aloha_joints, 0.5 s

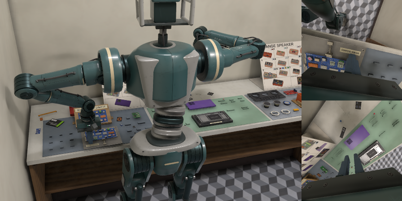R joints 80 72 -76 114 -91 94 -108, 401 -329 241, 1 1 -100, -49 -87 -1, 15. L joints 38 84 -95 137 38 -59 -111, 184 307 22, 0 0 -100, 0 100 0, 0. Torso joints 467. Base. Camera -1133 382 953, 84 -24 -48, -27 -96 1
[0.659, 1.464, -1.665, 2.395, 0.668, -1.035, -1.944, 0.00, 1.390, 1.249, -1.328, 1.998, -1.594, 1.649, -1.883, 0.13, 0.467, 0.000, 0.000, 0.000]

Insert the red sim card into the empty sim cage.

[0.670, 1.458, -1.654, 2.384, 0.693, -1.040, -1.959, 0.00, 1.390, 1.248, -1.328, 1.997, -1.594, 1.649, -1.883, 0.13, 0.467, 0.000, 0.000, 0.000]
